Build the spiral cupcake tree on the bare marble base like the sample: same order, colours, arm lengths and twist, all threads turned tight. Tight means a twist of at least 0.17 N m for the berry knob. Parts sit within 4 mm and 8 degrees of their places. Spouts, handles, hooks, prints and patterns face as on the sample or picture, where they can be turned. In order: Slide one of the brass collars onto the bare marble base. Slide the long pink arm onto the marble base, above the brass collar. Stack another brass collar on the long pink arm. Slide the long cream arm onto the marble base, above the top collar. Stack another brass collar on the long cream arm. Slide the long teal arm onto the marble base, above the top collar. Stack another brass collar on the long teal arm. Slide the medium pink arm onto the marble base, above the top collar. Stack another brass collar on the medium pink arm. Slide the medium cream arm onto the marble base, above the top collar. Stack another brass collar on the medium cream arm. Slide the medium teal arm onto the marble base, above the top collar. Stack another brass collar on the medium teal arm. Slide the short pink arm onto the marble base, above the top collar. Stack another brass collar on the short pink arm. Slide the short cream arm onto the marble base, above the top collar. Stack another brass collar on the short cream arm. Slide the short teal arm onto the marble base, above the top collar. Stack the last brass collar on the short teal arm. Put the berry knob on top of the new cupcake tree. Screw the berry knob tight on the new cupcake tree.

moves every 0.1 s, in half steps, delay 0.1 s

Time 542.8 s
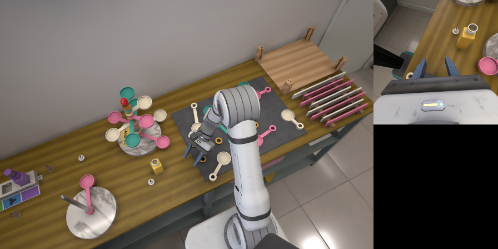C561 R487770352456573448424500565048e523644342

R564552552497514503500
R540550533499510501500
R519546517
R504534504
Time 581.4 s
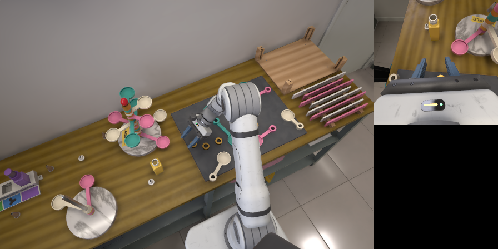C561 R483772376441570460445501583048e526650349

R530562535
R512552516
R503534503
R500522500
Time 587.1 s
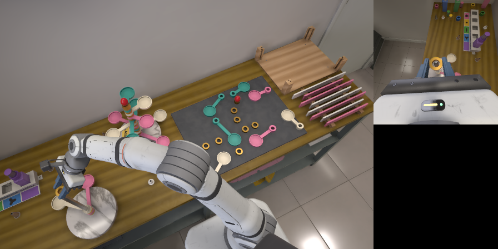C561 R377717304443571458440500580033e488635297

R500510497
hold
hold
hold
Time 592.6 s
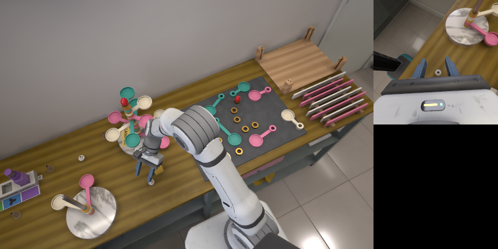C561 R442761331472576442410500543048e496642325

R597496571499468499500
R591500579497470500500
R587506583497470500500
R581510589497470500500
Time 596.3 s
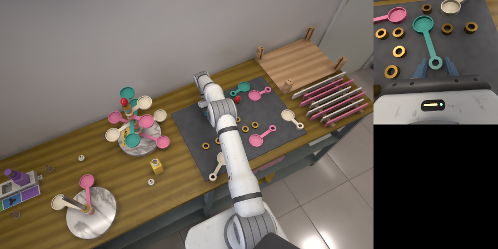C561 R520794414531570436410500457040e519705374

hold
hold
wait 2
R500480500
R497456497500502500500
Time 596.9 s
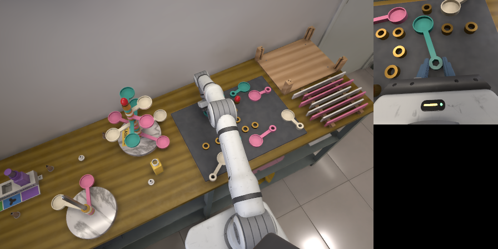C561 R520794414531570436410500457033e519705374

R482434487500506500500
R463426469500512500500
R442426454500516500500
R429430442499520499500
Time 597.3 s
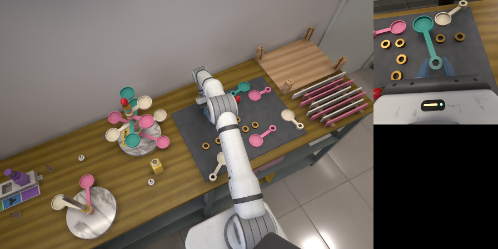C561 R515782411527571435408500462033e518695372

R421436435497524500500
R417438434497524500500
R417438434499524501500
R417440434499524501500
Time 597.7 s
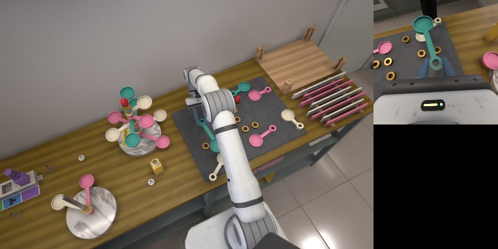C561 R500769398517570431403500476033e513679365

R417440434497526500500
R417442434497526500500
R417440434497526500500
R417440434499526501500
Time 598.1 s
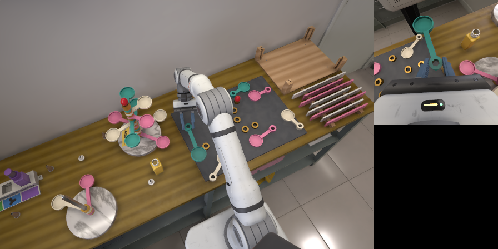C561 R483758385505570429400500493033e509666357

R418438432500526500500
R420438434500528500500
R420436434499528501500
R421438435499528501500
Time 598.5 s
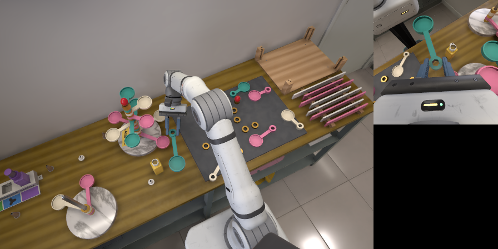C561 R467746372492570429401500511033e506654346

R420438434497528500500
R420440434497528500500
R418442432499528501500
R417446431500528500500
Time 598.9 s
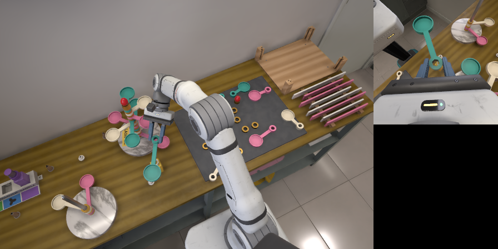C561 R454735360481569431404501528033e505644334

R415452430500526500500
R413456433500526500500
R411460434499526501500
R410464433499528501500
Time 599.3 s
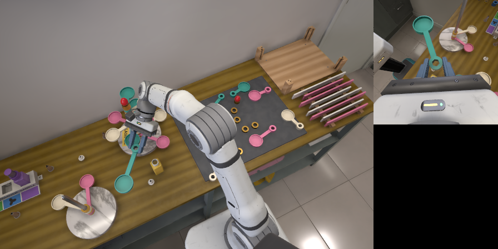C561 R435724345467570437412501547033e504636322

R408468431501526501500
R406472432501526501500
R404474433500526500500
R406476434500526500500
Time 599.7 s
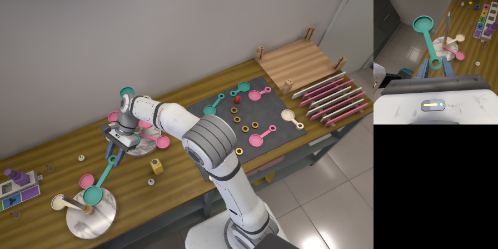C561 R416718331456570444422500562033e503632311

R406480434500524500500
R404482433501524501500
R403484434500524503500
R403488434500524503500
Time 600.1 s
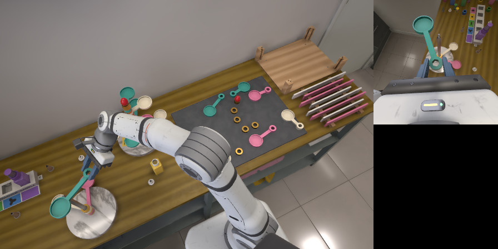C561 R398715318448571452433501574033e499630303

R407496438500522500500
R415506442500520500500
R435518458500512500500
R460526475501506501500
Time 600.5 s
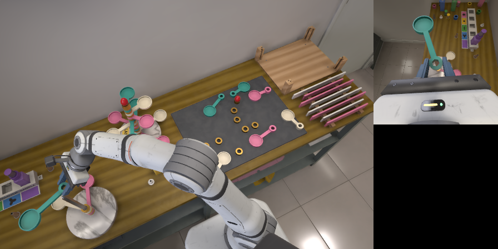C561 R380715305442571460445501583033e493632297

R481526491
R493520496
R499510499
hold
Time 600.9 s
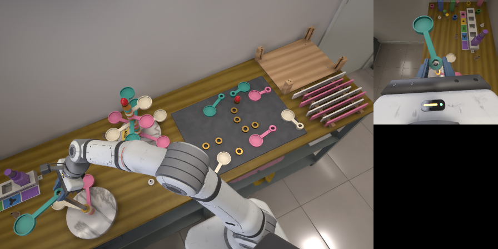C561 R377719303441571462446500584033e489634296

hold
R497510497
R496520496
R496528496
R497528500
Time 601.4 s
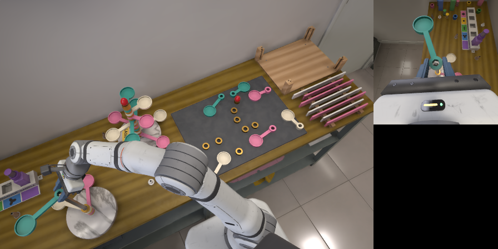C561 R376721303441571462446500584033e487635296

R500526500
R500528500
R500532500
R500542500
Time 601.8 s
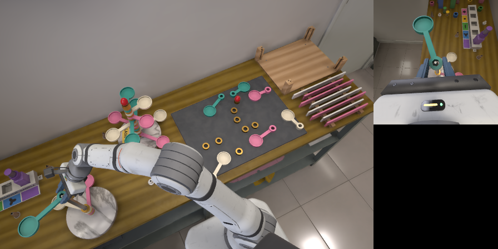C561 R376727303441571462446500584033e485637297

R499560501
R499578501
R499590501
R499594501
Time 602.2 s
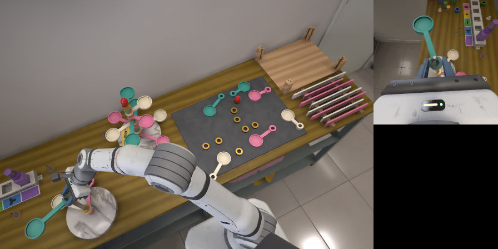C561 R376738302441571462446500584033e480641299

R500596503
R499596501
R499594501
R499590501
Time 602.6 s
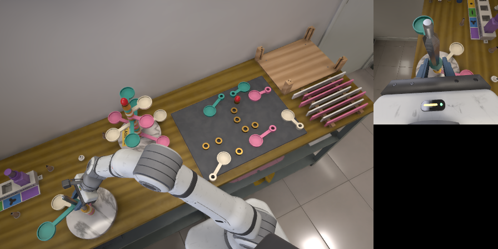C561 R376755302441571462446500584033e472649302

R499574501
R499554501
R499532501
R499518501
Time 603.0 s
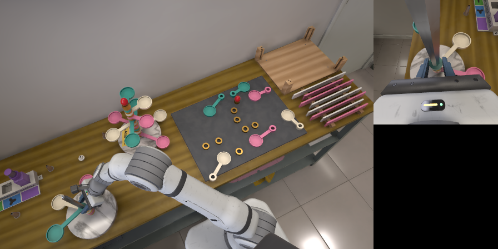C561 R376772302441571462446500584033e465658305

hold
hold
R500500500500500500500
hold
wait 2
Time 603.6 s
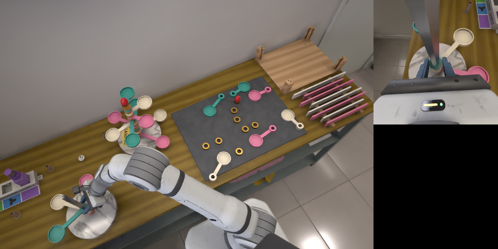C561 R376774302441571461446500584033e464659305

R500500500500500500512
hold
hold
hold
hold
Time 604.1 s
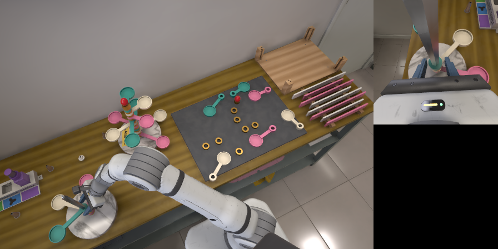C561 R376775302441571461446500584045e464659305

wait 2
R515488511
R532478521
R549466533500502500500
R560462535500500500503
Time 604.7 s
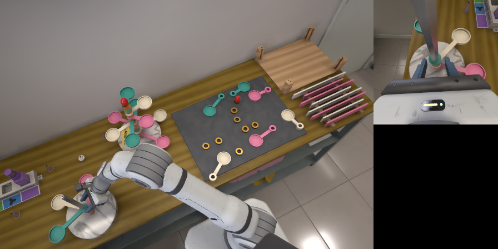C561 R380772305441571462446500584045e466657306

R573460544500500500500
R588462552
R599468557
R602474557
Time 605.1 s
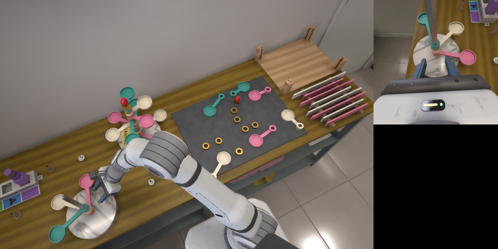C561 R395764314440570462446500584048e476648310

R602480557
R604482558
R604486558500500497500
R604488558
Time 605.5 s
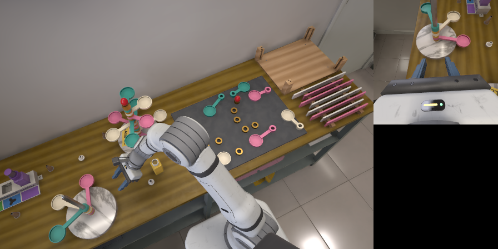C561 R415760326440570462446500584048e489641316

R604490558
R604492561
R603498562
R603502562
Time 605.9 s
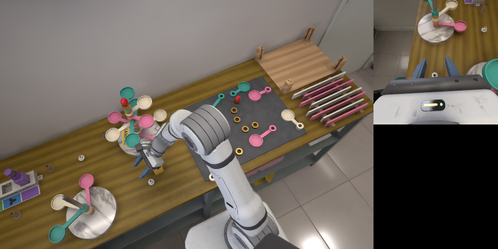C561 R436758338440571462446500584048e501638322

R601508564
R601512564
R600518563
R600524563
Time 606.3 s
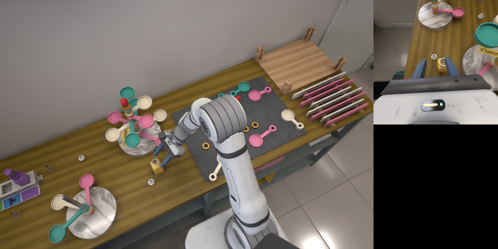C561 R456759350440571462446500584048e511638329

R600530563
R600532563
R598534561
R597538560500500500500
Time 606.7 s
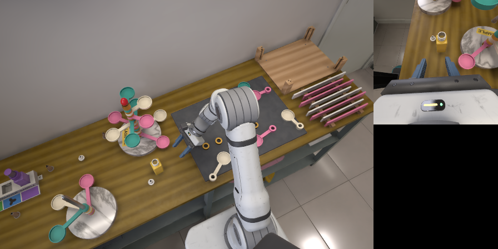C561 R476765363440571462446500584048e521642339

R595542559
R594546557
R586552553
R578556545
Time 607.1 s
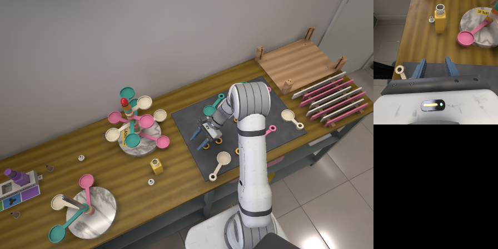C561 R495773374440570462446500584048e532650350

R553554531
R528548517
R507536504
R500524500
